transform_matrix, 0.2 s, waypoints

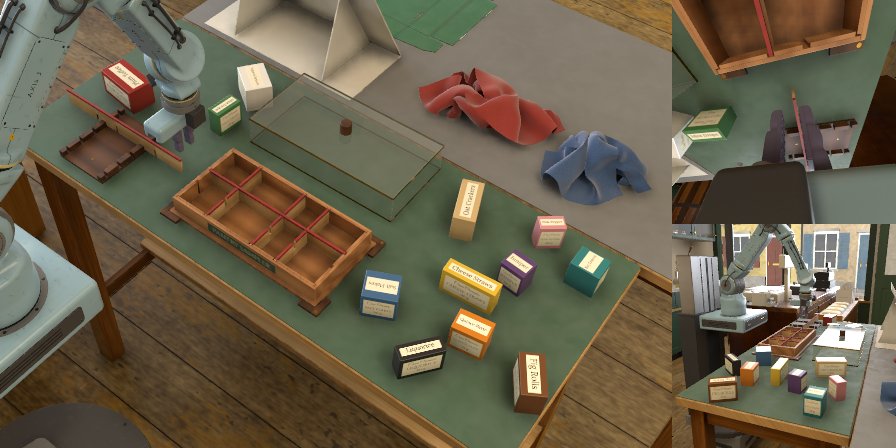R 500 -14 97, 0 0 -100, -100 1 0, 16. Base. Camera -273 -897 1219, 53 37 -76, 60 -80 3
matrix: -0.013 -1.000 0.003 0.500 -1.000 0.013 -0.003 -0.014 0.003 -0.003 -1.000 0.097; gripper: 0.016
base: 0.000 0.000 0.000

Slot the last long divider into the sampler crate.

matrix: -0.011 -1.000 0.002 0.500 -1.000 0.011 0.005 0.036 -0.005 -0.002 -1.000 0.097
